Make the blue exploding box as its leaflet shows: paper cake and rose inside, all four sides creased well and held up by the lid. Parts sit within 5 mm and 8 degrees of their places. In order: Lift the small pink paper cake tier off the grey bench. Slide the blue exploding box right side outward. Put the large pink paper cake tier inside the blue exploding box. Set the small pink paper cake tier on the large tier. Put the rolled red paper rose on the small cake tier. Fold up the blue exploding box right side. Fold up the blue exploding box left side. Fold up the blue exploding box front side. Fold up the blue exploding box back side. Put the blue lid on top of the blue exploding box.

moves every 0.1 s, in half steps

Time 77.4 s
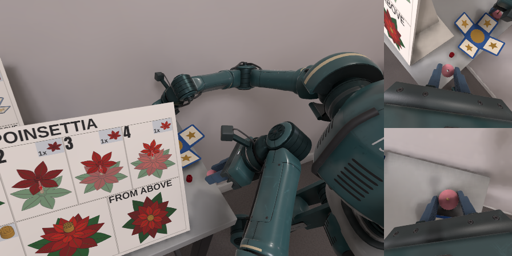C541 R477632413454582534560500580047e558601442 L522615340449582526545500589029e527591257

R500500500500500500497
hold
R500500500500500500497
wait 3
R501488498
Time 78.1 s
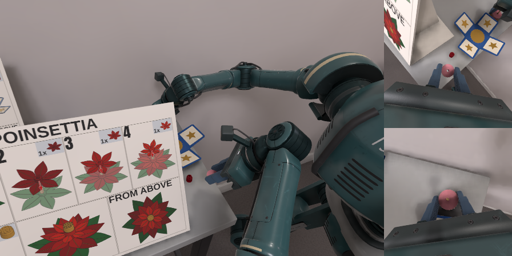C541 R477632413454582534560500580044e558600442 L522615340449582526545500589029e527591257

R501476498
R503458497
R506448492500498500500
R510448483500492500500
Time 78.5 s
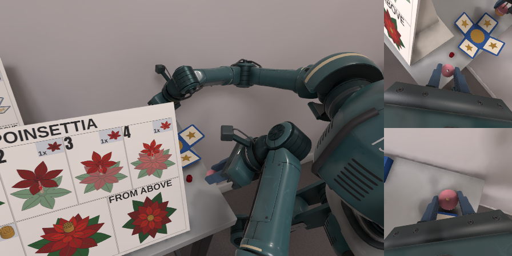C541 R478624412454582534559500581044e557598442 L522615340449582526545500589029e527591257

R513458475500484500500
R517476468500474500500
R520490461500468500500
R524498456500466500500
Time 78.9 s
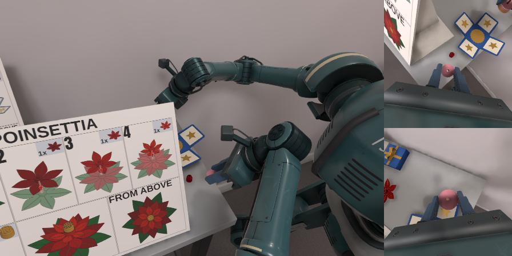C541 R481618405448582525544500590044e558596444 L522615340449582526545500589029e527591257

R525500454500464500500
R528502453500462500500
R528502453500462500500
R525500454500464500500
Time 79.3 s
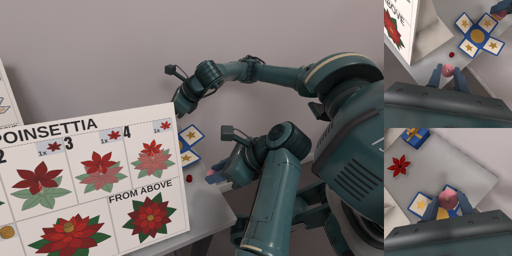C541 R487618395443582510517500599044e561596446 L522615340449582526545500589029e527591257

R524502456499466497500
R525508461499470497500
R523516464500476500500
R519526469500484500500
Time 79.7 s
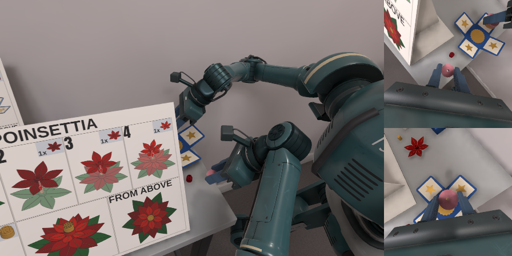C541 R493619386443582497494500600044e563596448 L522615340449582526545500589029e527591257

R514530478
R509526484498498499500
R506518492
R503510497
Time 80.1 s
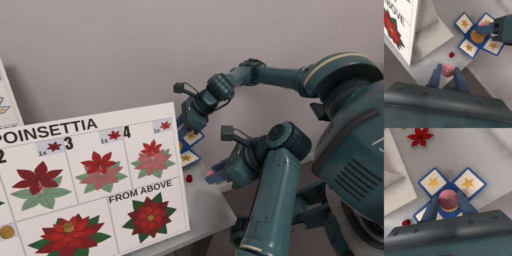C541 R495625382443582495491500600044e564599447 L522615340449582526545500589029e527591257

hold
hold
R498508499
R499516497
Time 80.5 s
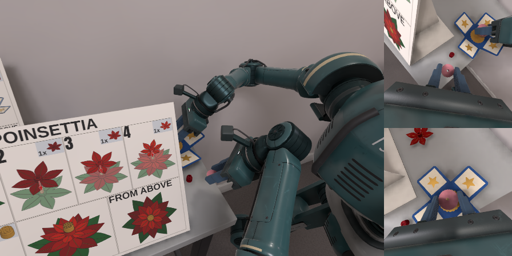C541 R495627382443582495491500600044e564599447 L522615340449582526545500589029e527591257

R501522498
R501526498
R500522500
R501514498
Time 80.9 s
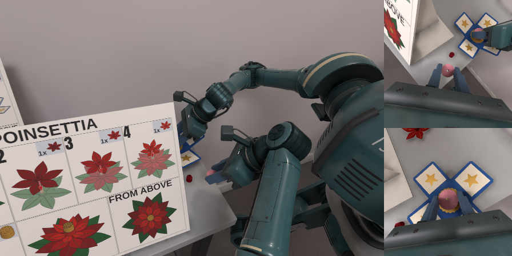C541 R495631382443582495491500600044e566601447 L522615340449582526545500589029e527591257

hold
hold
hold
R500500500500500500518
hold
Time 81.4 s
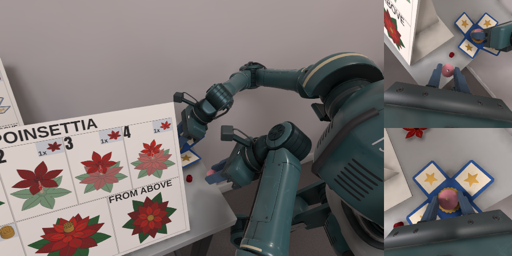C541 R495632382443582495491500600045e566601447 L522615340449582526545500589029e527591257

hold
hold
hold
hold
R500494500
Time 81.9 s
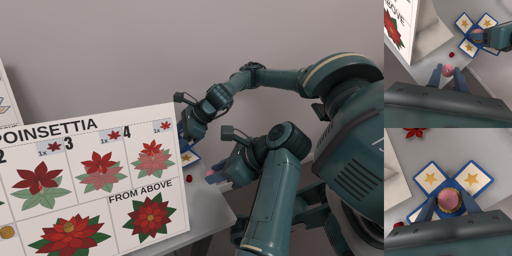C541 R495632382443582495491500600062e566601447 L522615340449582526545500589029e527591257

R499486502
R500470504
R501452507500498500500
R500446509500494500497e497468512
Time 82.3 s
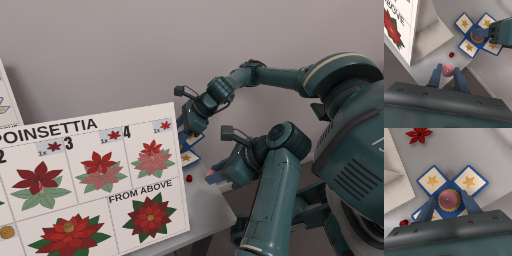C541 R495625382443582494491500600062e565599447 L522615340449582526545500589029e527591257

R500452513500488500500
R500464520500482500497 L498500505
R503478523500474500500 L492502514
R502488525500468500497 L482502529
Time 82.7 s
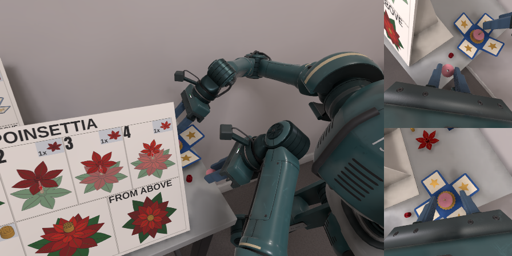C541 R495617386444582487477500597056e569592452 L521615341449582526545500589029e527590258

R504494526500466500500 L472502547500498500500
R504494526500466500497 L461504561
R505492528500464500500 L453504575499498502500
R505492528500464500497 L447504583
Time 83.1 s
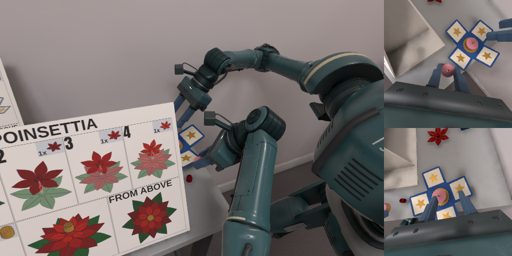C541 R496615392450582473452500588050e577587457 L513616354449582525544500590029e525589269

R505494528500466500500 L448504586502498501500
R504494526500466500497 L449506582502498501500
R503494528500466500500 L449506582
R504494526500468500497 L454508571501498503500
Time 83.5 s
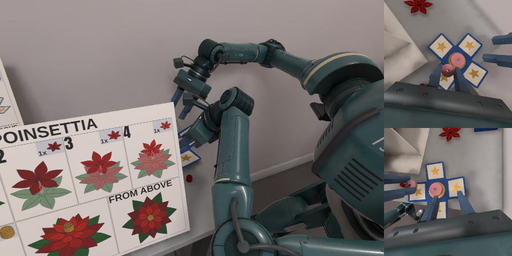C541 R497614398458582461431500573044e582584459 L502617372449582524543500590029e526587285

R505494527500468500500 L464510556
R504494520500474500497 L475510539
R503496512500482500500 L485510524
R501498507500490500497 L492508512
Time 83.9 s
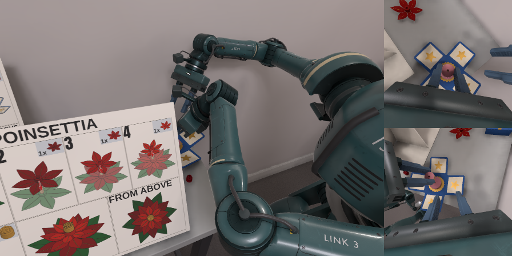C541 R498613402467582453419500558038e583584460 L496620381448582524542501591029e528586294

hold
R500500500500500500497
hold
R500500500500500500497
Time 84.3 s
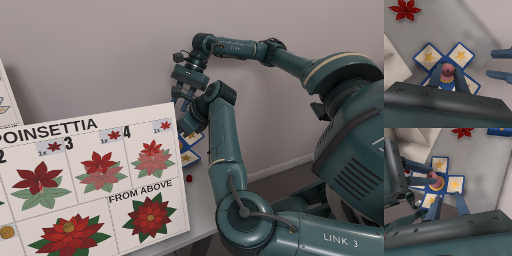C541 R498612403467582453418500557032e583584460 L495620382448582524542500591029e528587294

hold
R500500500500502500497
hold
R500500500500500500497
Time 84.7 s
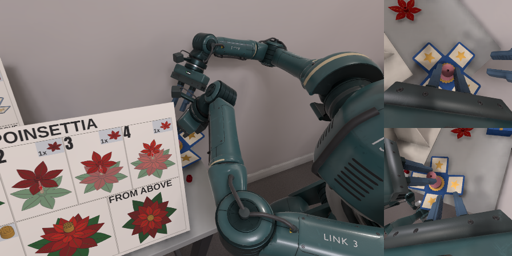C541 R498612403467582453418500557026e583583460 L495620382448582524542500591029e528587294

hold
R500500500500500500497
hold
R500500500500500500497
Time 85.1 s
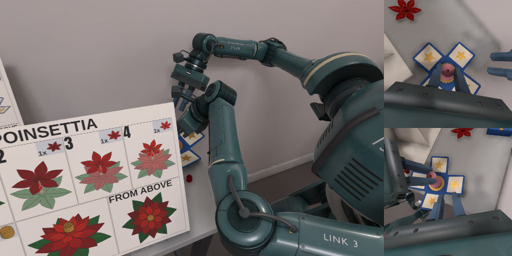C541 R498612403467582453418500557020e583584460 L495620382448582524542500591029e528587294

hold
R500500500500500500497
L504502502
R500500500500500500497 L507504503
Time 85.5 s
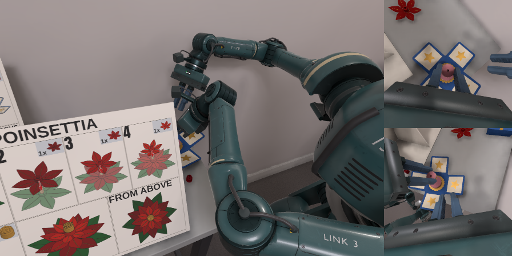C541 R498612403467582453418500557014e583584460 L496620382448582524542500591029e528587294

L505506502
R500500500500500500497 L502506501
hold
R500500500500500500497
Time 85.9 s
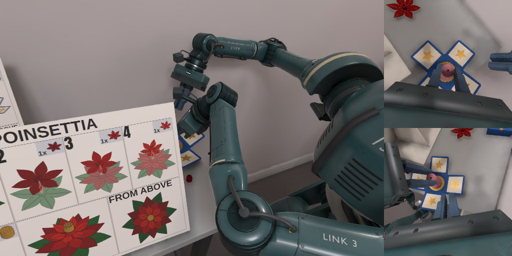C541 R498612403467582453418500557006e583584460 L496621382448582524542500591029e528587294

hold
hold
L500502500
L500504500
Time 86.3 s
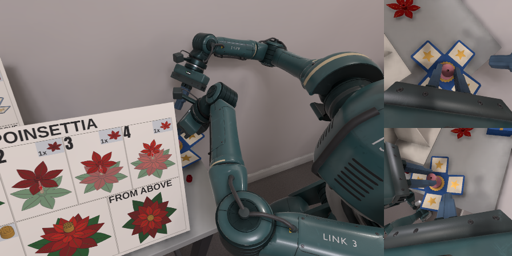C541 R498612403467582453418500557000e583584460 L496621382448582524542500591029e528587294

L500506500
L500508500
L500512500
L500514500
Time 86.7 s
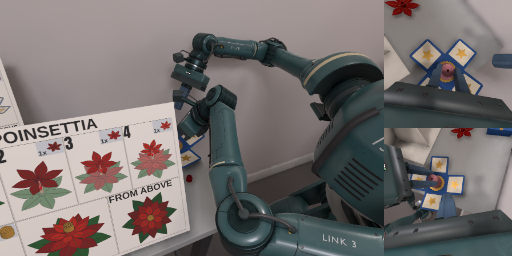C541 R498612403467582453418500557000e583584460 L496624382448582524542500591029e528588294

L500514500
L501514498
L501514498
L500514500
